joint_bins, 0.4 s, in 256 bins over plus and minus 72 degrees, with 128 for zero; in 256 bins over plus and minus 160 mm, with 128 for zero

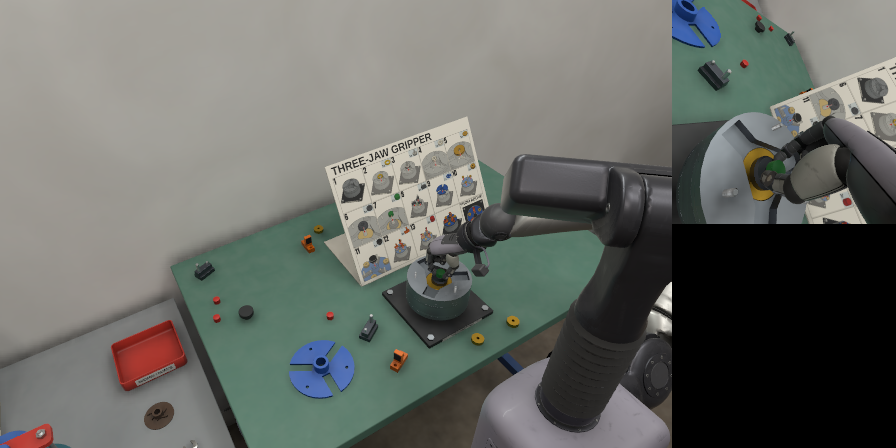R joints 147 65 28 125 -96 -38 26, 459 -174 958, 2 -3 -100, 87 50 0, 5, tips 14 27 104, 13 53 105, 6 37 55, -8 35 49. Torso joints 752. Base. Camera -87 348 1721, 68 -35 -64, -49 -87 -5

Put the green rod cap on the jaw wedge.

127 128 128 128 127 129 129 0 127 127 128 129 127 128 128 128 128 128 128 129 128 128 128 128
